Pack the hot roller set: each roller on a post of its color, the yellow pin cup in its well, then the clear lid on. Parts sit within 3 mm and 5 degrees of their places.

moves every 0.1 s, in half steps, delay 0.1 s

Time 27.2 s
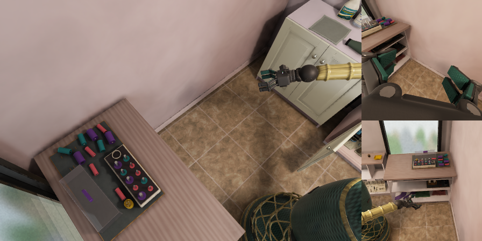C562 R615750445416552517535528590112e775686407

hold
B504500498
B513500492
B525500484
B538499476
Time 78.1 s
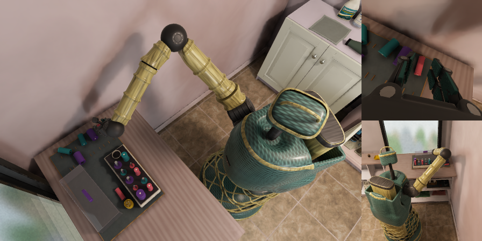C562 R399782390449574543564500577042e495679444

R497516503500502500500
R500506500
hold
R501498498
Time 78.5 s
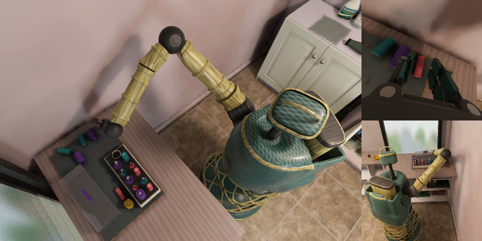C562 R399785390449574544565500576042e494680444

hold
R501504498
R501510498
R500520500
R500528500
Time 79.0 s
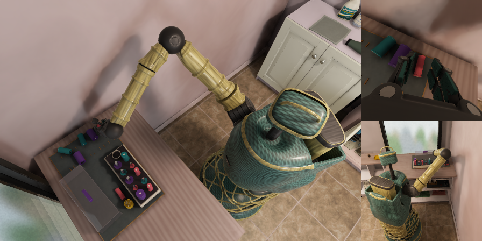C562 R399786390449574544565500576042e493681443

R501528498
R501524498
R501516498
hold
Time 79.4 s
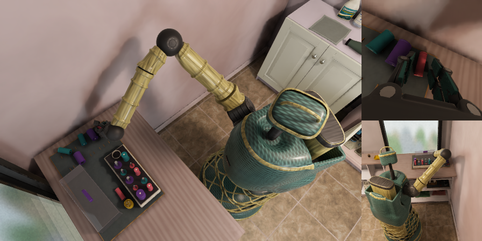C562 R399792390449574544565499576042e491683442

hold
R500498500499500502473
hold
R500500500
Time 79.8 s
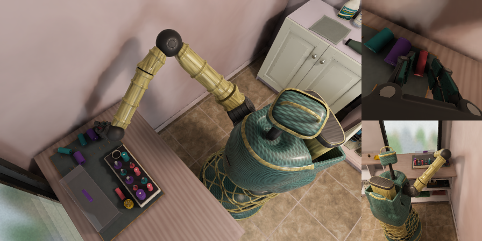C562 R399793390449574543565500576036e491683443

hold
hold
hold
R501492496498500499492
R505480491497502497500
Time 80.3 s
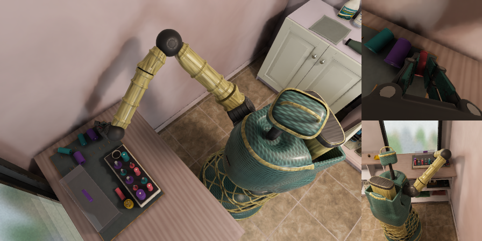C562 R399793390449574543565500576022e491682443

R514464480490506497500
R523452467482508493500
R532444456475512489500
R537436447471514488500
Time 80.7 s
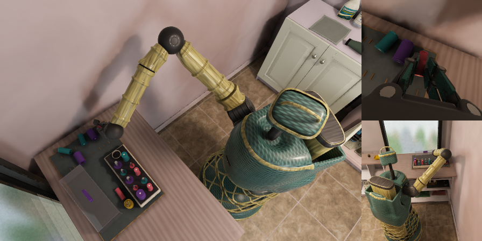C562 R403784385454580538568505573022e495680446

R540428444468516486500
R541426443468516486500
R539428442468516486500
R538434443468516486500
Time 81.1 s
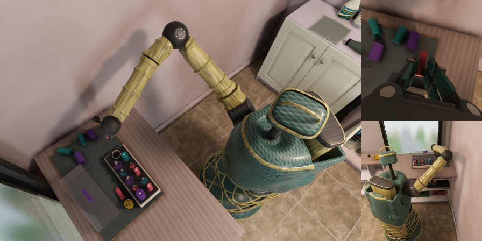C562 R411769373466591523577514562022e499678452

R539440442468516486500
R540450444468514486500
R538466443466514487500
R538480443466516487500
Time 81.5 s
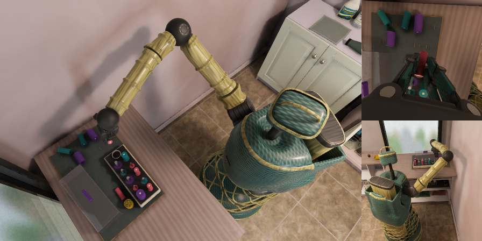C562 R420757361477597503585518549022e501678456

R540490444468516486500
R541498443468516486500
R539500442468516486500
R539500442465514486500
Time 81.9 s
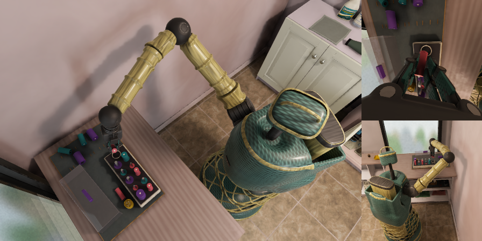C562 R429755348486597482592519533022e500681459

R540502444465514486500
R540500444466516487500
R538500443468516486500
R539500442468516486500
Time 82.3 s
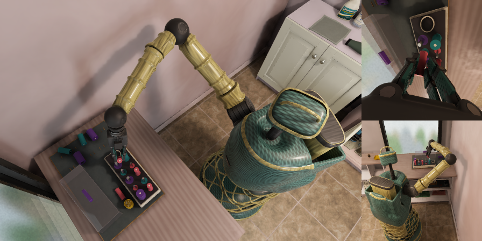C562 R438755336493591460597516518022e499686464

R540500444468514486500
R540500444466514487500
R538506443466516487500
R535514446468516486500
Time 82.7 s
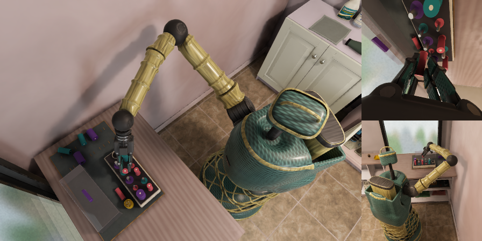C562 R446755324496580440600508504022e497690466

R530526455472512489500
R523534467480508493500
R514532483488504495500
R506526492494502498500
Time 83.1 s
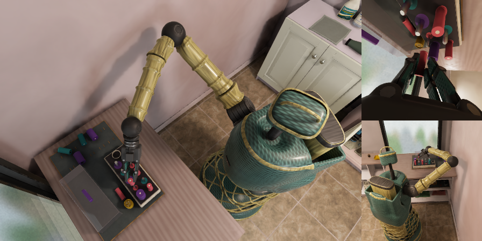C562 R452760315496569427600501495022e495694467

R501514498
hold
hold
hold
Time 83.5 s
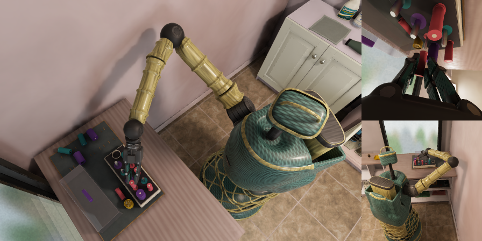C562 R453763315496567426600500494022e494694467

R499502502
R500506503
R500512503
R502518501
R500524500
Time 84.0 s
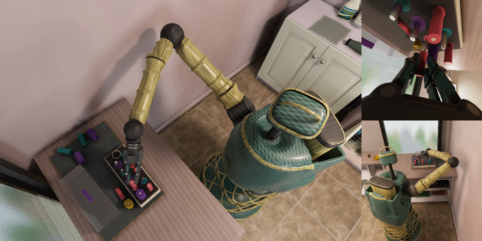C562 R453765315496567426600500495022e494695467

R500530500
R500536500
R501540498
R501532498
